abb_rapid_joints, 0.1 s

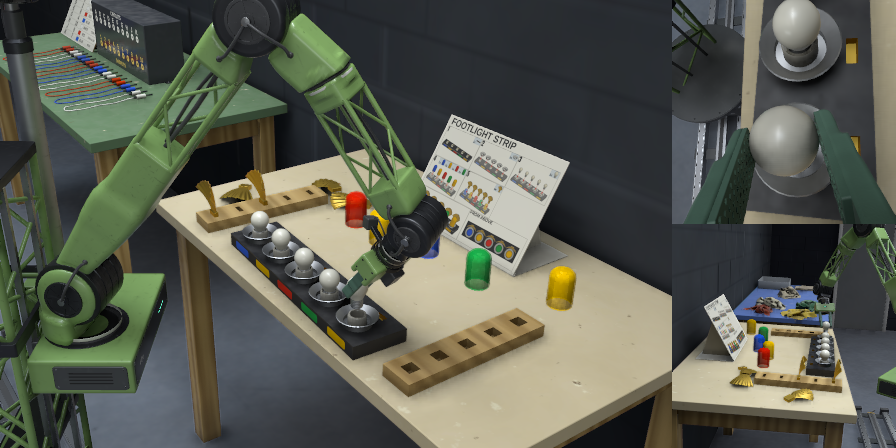R joints 12 32 116 21 67 -162, 623 -35 113, -44 42 -79, 70 72 0, 43. Torso joints 547. Base. Camera 580 -1455 959, 0 90 -44, 100 0 0
MoveAbsJ [11.5,31.6,116.5,20.9,66.5,-161.6], vmax, fine, tool0;
g_MoveTo 42.9;
Set_torso [546.7];
Set_base [0.0,0.0,0.0];

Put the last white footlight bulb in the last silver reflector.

MoveAbsJ [11.6,32.1,116.4,20.9,66.2,-161.7], vmax, fine, tool0;
g_MoveTo 40.7;
Set_base [0.0,0.1,0.0];
